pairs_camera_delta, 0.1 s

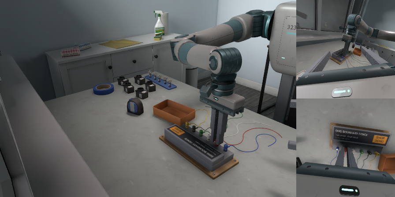R 222 130 769, 4 90 43, -56 -34 76, 11. L 382 65 621, -88 -10 46, 38 -72 58, 128. Camera 515, -4 -90 -43

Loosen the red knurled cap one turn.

R: position x=+1 y=-1 z=+2 rotation rx=+0.1 ry=-0.6 rz=-0.8 grip=-11 | L: position x=+0 y=+0 z=+0 rotation rx=-0.1 ry=+0.0 rz=+0.0
